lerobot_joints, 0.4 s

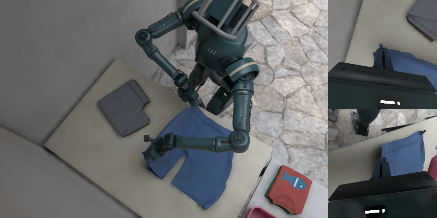R joints 81 4 -107 111 -102 49 -102, 234 135 95, -20 42 -89, -46 76 46, 3. L joints 92 59 -104 92 -99 45 -19, 594 299 182, 53 -21 -82, -74 -58 -33, 4. Torso joints 435. Base. Camera 604 630 1498, -13 -36 -92, -90 43 -4
{"right_j1.pos": 80.7, "right_j2.pos": 4.1, "right_j3.pos": -107.5, "right_j4.pos": 110.8, "right_j5.pos": -102.4, "right_j6.pos": 49.1, "right_j7.pos": -101.8, "right_grip.pos": 3, "left_j1.pos": 92.5, "left_j2.pos": 59.1, "left_j3.pos": -103.7, "left_j4.pos": 92.3, "left_j5.pos": -98.6, "left_j6.pos": 44.7, "left_j7.pos": -19.2, "left_grip.pos": 4, "t1.pos": 435.1, "forward.pos": 0.0, "left.pos": 0.0, "turn_left.pos": 0.0}

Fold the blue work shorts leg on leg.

{"right_j1.pos": 82.8, "right_j2.pos": 0.1, "right_j3.pos": -105.4, "right_j4.pos": 110.3, "right_j5.pos": -100.8, "right_j6.pos": 52.4, "right_j7.pos": -98.4, "right_grip.pos": 0, "left_j1.pos": 93.3, "left_j2.pos": 71.2, "left_j3.pos": -102.5, "left_j4.pos": 102.2, "left_j5.pos": -105.4, "left_j6.pos": 38.9, "left_j7.pos": -21.9, "left_grip.pos": 0, "t1.pos": 435.2, "forward.pos": 0.0, "left.pos": 0.0, "turn_left.pos": 0.0}
